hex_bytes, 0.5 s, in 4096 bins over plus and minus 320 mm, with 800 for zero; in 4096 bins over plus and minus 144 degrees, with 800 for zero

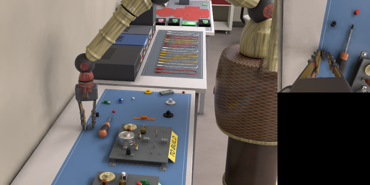R -218 822 1525, 0 100 0, 99 0 10, 25. Base. Camera 847, 0 41 91, 100 0 0

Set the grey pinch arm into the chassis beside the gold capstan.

7FF7FF80C7FE800800F31800800800
